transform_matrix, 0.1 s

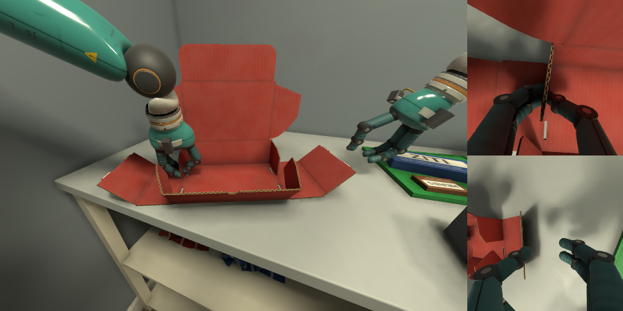R 537 -313 902, 25 43 -87, 4 -90 -43, 44, tips 0 -31 145, 12 30 147, -12 30 147. L 538 131 845, 33 3 -95, 8 -100 0, 0, tips 0 5 142, 12 -7 144, -12 -9 148. Base. Head 0 28. Camera 197 0 1066, 88 0 -47, 0 -100 0
right matrix: 0.968 0.044 0.245 0.537 -0.066 -0.903 0.425 -0.313 0.240 -0.428 -0.871 0.902; gripper: 0.044; thumb: 0.000 -0.031 0.145; index: 0.012 0.030 0.147; middle: -0.012 0.030 0.147
left matrix: 0.942 0.077 0.326 0.538 0.073 -0.997 0.026 0.131 0.327 -0.001 -0.945 0.845; gripper: 0.000; thumb: 0.000 0.005 0.142; index: 0.012 -0.007 0.144; middle: -0.012 -0.009 0.148
base: 0.000 0.000 0.000
head: 0.002 0.488

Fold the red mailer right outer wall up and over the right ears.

right matrix: 0.969 0.044 0.242 0.539 -0.065 -0.903 0.425 -0.314 0.238 -0.427 -0.872 0.871; gripper: 0.043
left matrix: 0.949 0.078 0.305 0.540 0.074 -0.997 0.024 0.132 0.306 0.000 -0.952 0.833; thumb: 0.000 -0.021 0.125; index: 0.012 0.017 0.132; middle: -0.012 0.019 0.131
